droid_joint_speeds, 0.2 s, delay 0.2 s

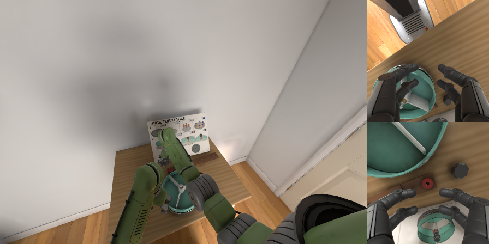R joints -19 20 44 37 135 127 75, 585 -28 60, 0 0 -100, 20 98 0, 40, tips 18 -28 131, 18 28 131, -18 28 130, -18 -28 130. L joints -29 -45 84 79 107 163 20, 346 52 118, 0 0 -100, 43 90 0, 39, tips 18 27 147, 18 -28 147, -18 -28 146, -18 28 146. Torso joints 751. Base. Camera 118 -17 761, 77 -16 -61, -20 -98 0

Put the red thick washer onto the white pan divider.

[0.01, 0.05, -0.27, -0.07, 0.26, -0.44, 0.26, 0.68, 0.000, 0.000, 0.000, 0.000, 0.000, 0.000, 0.000, 0.000, 0.000, 0.000, 0.000, 0.000, 0.00, 0.00, 0.01, 0.00, 0.00, 0.00, 0.00, 0.69, 0.000, 0.000, 0.000, 0.000, 0.000, 0.000, 0.000, 0.000, 0.000, 0.000, 0.000, 0.000, -0.001, 0.000, 0.000, 0.00]
